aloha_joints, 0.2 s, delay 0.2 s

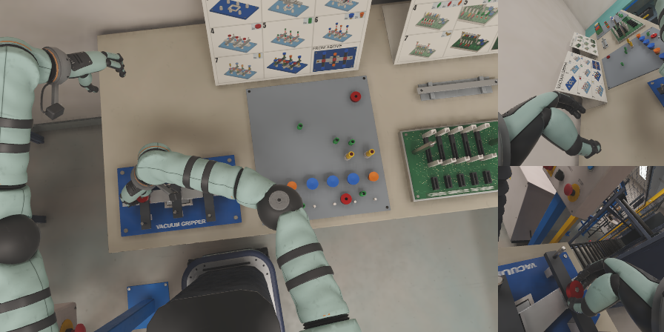R joints 80 11 -77 62 123 -65 -36, 441 141 59, 1 -2 -100, -31 95 -2, 22, tips 12 23 104, 20 58 105, 5 56 104. L joints 91 31 -43 35 118 -94 -12, 662 124 295, 0 0 -100, -49 87 0, 50, tips 13 -8 105, 20 -71 106, 5 -71 106. Torso joints 300. Base. Camera 308 -125 1042, 17 -2 -99, -15 -99 0
[1.586, 0.543, -0.749, 0.619, 2.062, -1.649, -0.212, 0.62, 0.013, -0.008, 0.105, 0.020, -0.071, 0.106, 0.005, -0.071, 0.106, 1.393, 0.190, -1.341, 1.078, 2.151, -1.129, -0.620, 0.27, 0.012, 0.023, 0.104, 0.020, 0.058, 0.105, 0.005, 0.056, 0.104, 0.300, 0.000, 0.000, 0.000]

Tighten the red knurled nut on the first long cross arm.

[1.586, 0.543, -0.749, 0.619, 2.062, -1.650, -0.211, 0.62, 0.013, -0.008, 0.105, 0.020, -0.071, 0.105, 0.005, -0.071, 0.106, 1.538, 0.316, -1.620, 1.461, 1.378, -0.719, 0.683, 0.07, 0.013, 0.036, 0.100, 0.019, 0.051, 0.104, 0.005, 0.051, 0.103, 0.300, 0.000, 0.000, 0.000]
